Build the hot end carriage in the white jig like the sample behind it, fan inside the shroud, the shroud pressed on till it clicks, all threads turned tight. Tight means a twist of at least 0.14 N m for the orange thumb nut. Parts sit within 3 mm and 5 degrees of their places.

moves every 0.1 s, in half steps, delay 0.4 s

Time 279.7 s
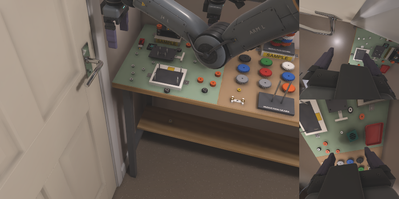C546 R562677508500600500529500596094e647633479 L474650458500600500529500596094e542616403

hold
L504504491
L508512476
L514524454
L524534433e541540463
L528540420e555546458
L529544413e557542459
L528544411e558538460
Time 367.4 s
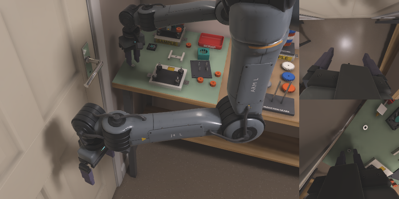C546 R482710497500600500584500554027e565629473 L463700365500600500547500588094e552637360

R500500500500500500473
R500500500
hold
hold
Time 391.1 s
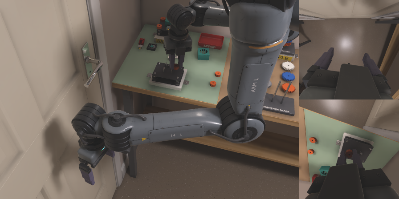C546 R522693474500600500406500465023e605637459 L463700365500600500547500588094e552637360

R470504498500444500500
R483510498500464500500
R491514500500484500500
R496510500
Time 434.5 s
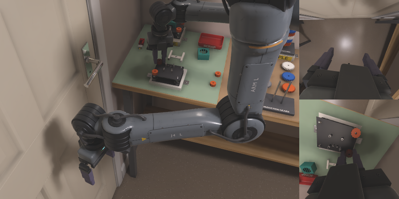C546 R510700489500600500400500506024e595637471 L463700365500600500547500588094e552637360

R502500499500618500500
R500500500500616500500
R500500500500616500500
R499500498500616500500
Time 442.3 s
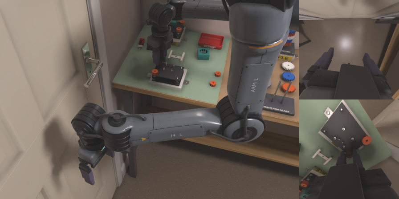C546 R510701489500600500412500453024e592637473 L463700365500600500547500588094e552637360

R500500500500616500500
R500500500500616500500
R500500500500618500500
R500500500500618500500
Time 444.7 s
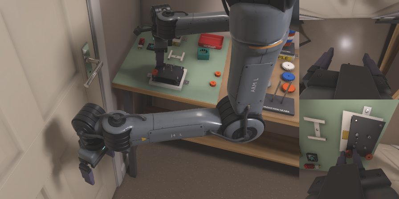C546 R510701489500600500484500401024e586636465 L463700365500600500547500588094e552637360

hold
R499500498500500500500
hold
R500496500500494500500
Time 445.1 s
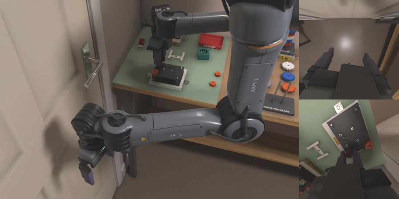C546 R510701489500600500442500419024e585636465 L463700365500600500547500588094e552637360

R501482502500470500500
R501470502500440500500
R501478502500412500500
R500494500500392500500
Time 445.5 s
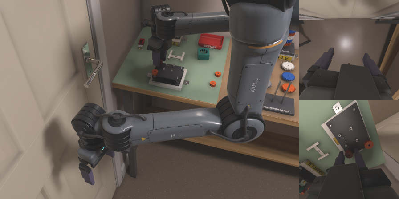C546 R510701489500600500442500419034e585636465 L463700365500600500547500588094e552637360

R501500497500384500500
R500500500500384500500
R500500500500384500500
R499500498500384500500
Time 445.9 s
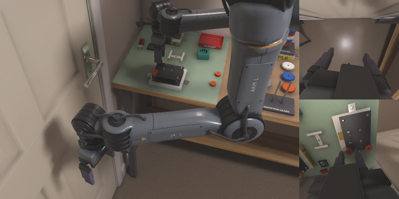C546 R510696489500600500491500400034e591637472 L463700365500600500547500588094e552637360

R500500500500384500500
R501500502500384500500
R500500500498384501500
R499500498497384499500
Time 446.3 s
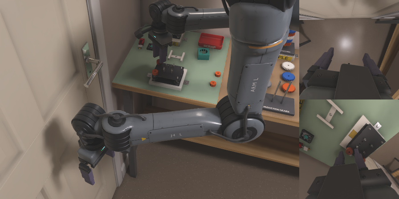C546 R510697489500600501572500430034e595637471 L463700365500600500547500588094e552637360

R499500498500384500500
R498500501500384500500
R501500502500382500500
R500500500500382500500
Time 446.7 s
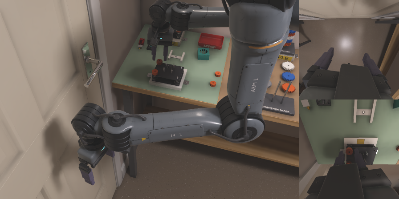C546 R510697489500600500600500501034e598637470 L463700365500600500547500588094e552637360

R500500500500384500500
R500500500500384500500
R500500500500384500500
R499500498500384500500
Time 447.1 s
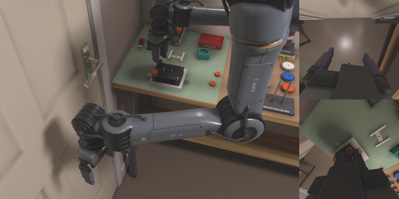C546 R510697489500600500552500585034e598637469 L463700365500600500547500588094e552637360

R497500499500382500500
R500500500499382498500e471496504
R500500500499384498500
R498498501500384500500
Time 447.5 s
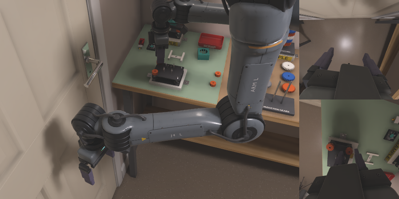C546 R510697489500600500466500594034e596637468 L463700365500600500547500588094e552637360

R500500500500384500500
R502500499500384500500e484500504
R500500500500384500500e495500498
R502504499499386498500e500502500
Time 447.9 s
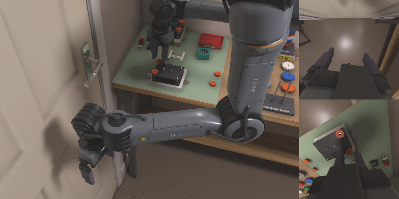C546 R509697489500600500405500532034e590636470 L463700365500600500547500588094e552637360

R500518500500402500500
R500528500500426500486e506498551
R502522504500458500500e506498533
hold
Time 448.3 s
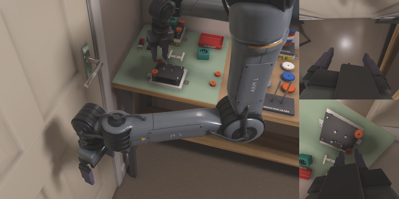C546 R510697489500600500415500447034e588636471 L463700365500600500547500588094e552637360

hold
hold
hold
hold
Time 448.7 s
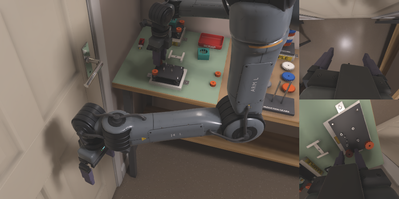C546 R510701489500600500448500414034e588636478 L463700365500600500547500588094e552637360

hold
R500500500500530500495
R500500500500562500500
R500500500500590500500
R500500500500608500500
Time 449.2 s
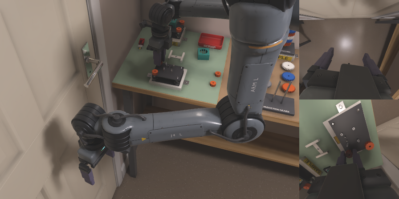C546 R510701489500600500448500415024e588636478 L463700365500600500547500588094e552637360

R500500500500616500500
R500500500500616500500
R500500500500616500500
R500500500500616500500
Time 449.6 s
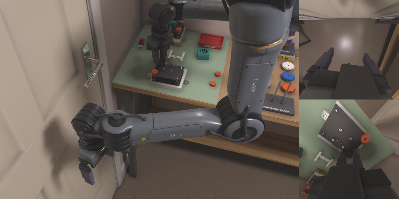C546 R510701489500600500407500463024e592637473 L463700365500600500547500588094e552637360

R500500500500616500500
R500500500500616500500
R500500500500618500500
R500500500500618500500
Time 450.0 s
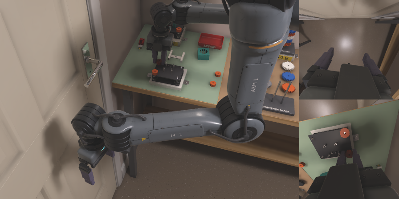C546 R510701489500600500413500549024e596637470 L463700365500600500547500588094e552637360

R500500500500616500500
R500500500500616500500
R500500500500618500500
R499500498500616500500
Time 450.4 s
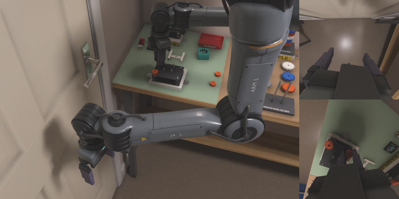C546 R510701489500600500473500596024e598637469 L463700365500600500547500588094e552637360

R500500500500616500500
R500500500500616500500
R500500500500616500500
R500500500500618500500
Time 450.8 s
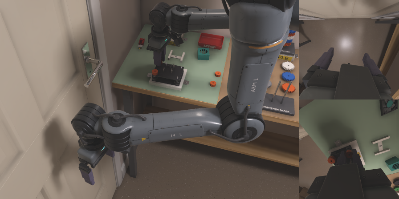C546 R510701489500600500567500574024e597637469 L463700365500600500547500588094e552637360

R500500500500618500500
R500500500500616500500
R500500500500616500500
R500500500500616500500
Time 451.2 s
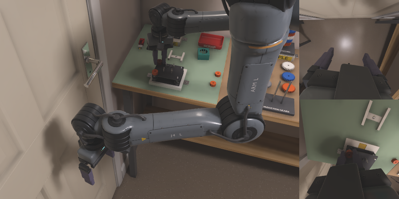C546 R510701489500600500600500494024e593637468 L463700365500600500547500588094e552637360

R500500500500616500500e481496490
R500500500500616500500e496500497
R500500500500618500500e504500503
R500500500500614500500e501500502
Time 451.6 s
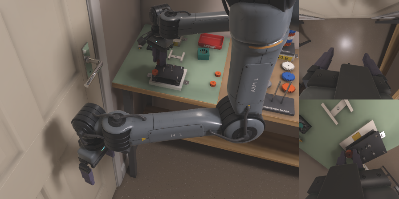C546 R510701489500600500558500418024e586636465 L463700365500600500547500588094e552637360

R500500500500598500500e499500498
R500500500500576500510e498500501
R500500500500542500500
hold
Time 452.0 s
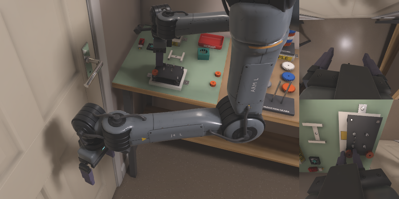C546 R510701489500600500474500404024e585636465 L463700365500600500547500588094e552637360

hold
hold
hold
R500498500500496500500
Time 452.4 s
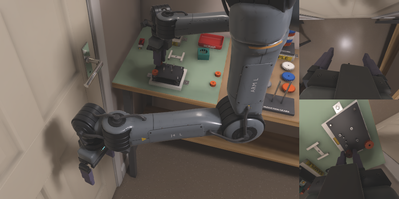C546 R510701489500600500441500419029e585636464 L463700365500600500547500588094e552637360

R500482500500470500500
R500468500500440500500
R501478502502412499500
R500492500500392500500
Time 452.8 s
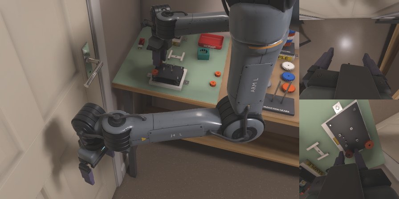C546 R510701489500600500443500418034e585636465 L463700365500600500547500588094e552637360

R501500497497384499500
R500500500500384500500
R500500500500384500500
R502500499500384500500
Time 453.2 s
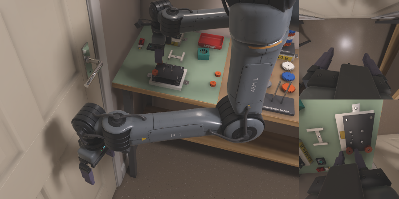C546 R510697489500600500502500400034e591637472 L463700365500600500547500588094e552637360

R500500500498384501500
R500500500498384501500
R498500501500384500500
R500500500500384500500
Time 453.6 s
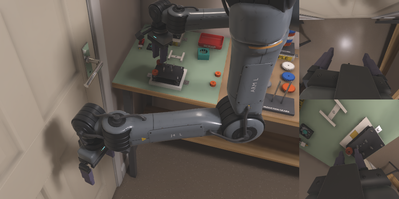C546 R510697489501600501572500431034e594637472 L463700365500600500547500588094e552637360

R500500500500384500500
R499500498500384500500
R500500500500382500500
R500500500500382500500
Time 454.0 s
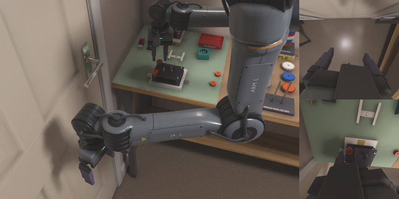C546 R510697489500600500597500523034e598637470 L463700365500600500547500588094e552637360

R500500500499384498500
R498500501499384498500
R498500501500384500500
R500500500500384500500
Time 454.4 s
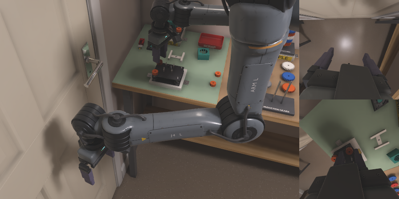C546 R510697489500600501542499591034e598637469 L463700365500600500547500588094e552637360

R500500500500382500500e473496501
R500500500499382498500
R500500500499384498500
R501500497499384498500
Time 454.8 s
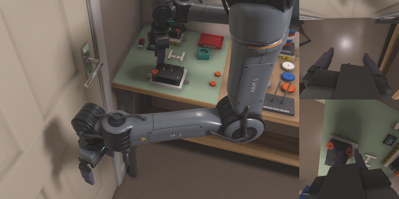C546 R510697489500600501456499590034e595637469 L463700365500600500547500588094e552637360

R500500500500384500500
R501500502500384500500e491498505
R501500502500384500500e500498500
R501504497499386498500e501500502
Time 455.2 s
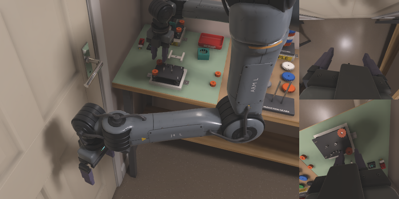C546 R510697489500600500402500521034e589637470 L463700365500600500547500588094e552637360

R500518500500402500500
R500530500500426500486e507498548
R501522502500458500500e508498532
hold
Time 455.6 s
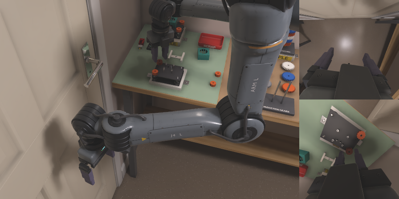C546 R510697489500600500421500438034e588636471 L463700365500600500547500588094e552637360

hold
hold
hold
hold
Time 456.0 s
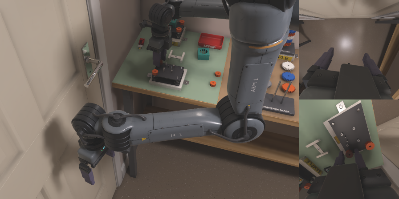C546 R510701489500600500448500414033e589636478 L463700365500600500547500588094e552637360

R500500500500500500495
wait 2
R500500500500530500500
R500500500500564500500
R500500500500590500500
R500500500500606500500
R500500500500614500500
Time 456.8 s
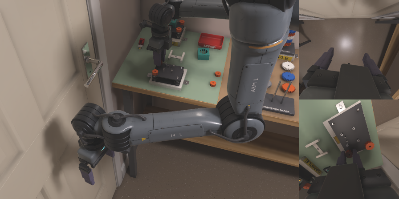C546 R510701489500600500445500416023e589636477 L463700365500600500547500588094e552637360

R500500500500618500500
R500500500500618500500
R500500500500616500500
R500500500500616500500
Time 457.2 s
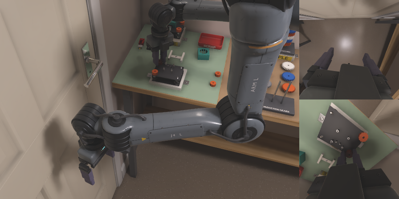C546 R510701489500600500404500473023e593637472 L463700365500600500547500588094e552637360

R500502500500616500500
R500500500500616500500
R500500500500618500500
R500500500500616500500
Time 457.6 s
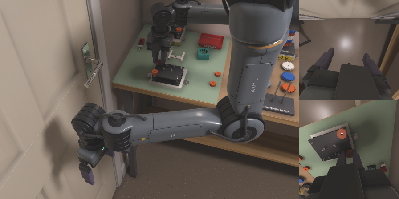C546 R510701489500600500419500559023e597637470 L463700365500600500547500588094e552637360

R500502500500616500500
R500500500500618500500
R500500500500616500500
R500500500500616500500
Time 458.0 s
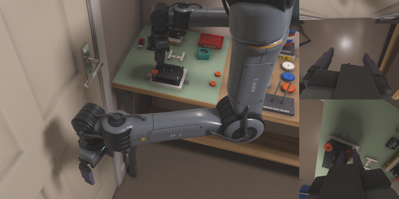C546 R510701489500600500484500599023e597637469 L463700365500600500547500588094e552637360

R500502500500616500500
R500500500500616500500
R500500500500618500500
R500500500500618500500
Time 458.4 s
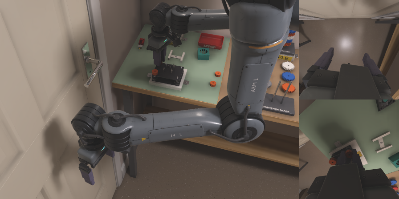C546 R510701489500600500575500566023e596637468 L463700365500600500547500588094e552637360

R500502500500616500500
R500502500500616500500
R500502500500616500500e470494486
R500502500500618500500e482496491
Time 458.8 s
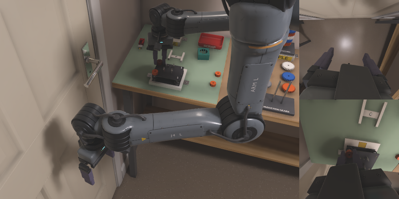C546 R510701489500600500599500483023e591637467 L463700365500600500547500588094e552637360

R500500500500616500500e494498497
R500500500500616500500e502500499
R500502500500614500500e499500498
R500500500500598500500e497500499
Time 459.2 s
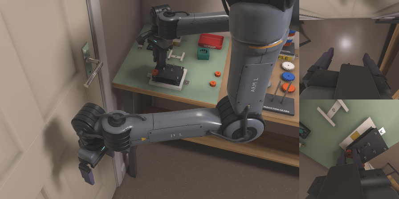C546 R510701489500600500548500412023e585636465 L463700365500600500547500588094e552637360

R500500500500574500511e495498496
R500500500500542500500
R499500498500514500500
hold
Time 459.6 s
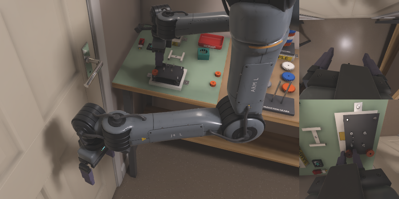C546 R510701489500600500465500406023e585636464 L463700365500600500547500588094e552637360

hold
hold
R501498502500494500500
R501482502500470500500e525506539
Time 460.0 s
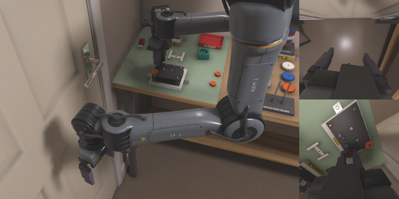C546 R510701489500600500441500419033e584635463 L463700365500600500547500588094e552637360

R500468500500440500500e538508559
R503476501500412500500
R501492497500392500500
R501500497500384500500
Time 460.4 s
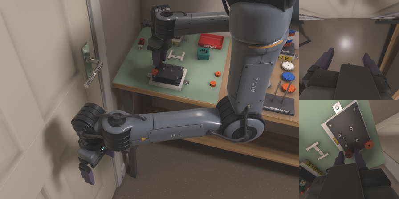C546 R509701489500600500445500416034e586636467 L463700364500600500547500588094e552637360

R498500501500384500500
R499500503500384500500
R500498500498384501500
R502500499498384501500
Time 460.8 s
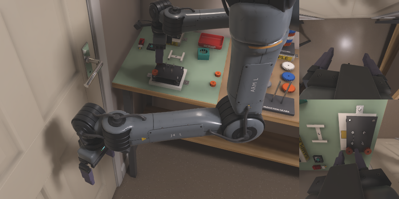C546 R510697489500600501513501401034e593637472 L463700365500600500547500588094e552637360

R500500500500384500500
R500500500500384500500
R500500500500384500500
R499500498500382500500
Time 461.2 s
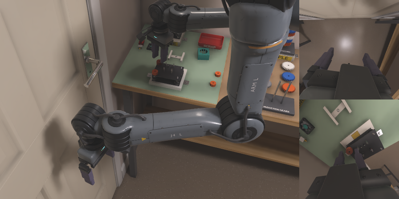C546 R510697489500600500585500448034e597637470 L463700365500600500547500588094e552637360

R498500501500382500500
R498500501500384500500
R500500500500384500500
R500500500500384500500
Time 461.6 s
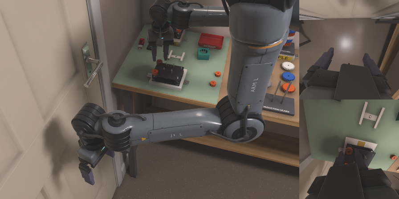C546 R510697489500600500594500534034e598637469 L463700365500600500547500588094e552637360

R500500500499384498500
R500500500499384498500
R500500500500384500500
R500500500500382500500
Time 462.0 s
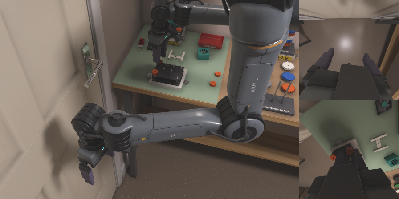C546 R510697489500600500532500595034e597637469 L463700365500600500547500588094e552637360

R500500500500382500500
R500500500500384500500
R500500500500384500500
R499500498499384498500
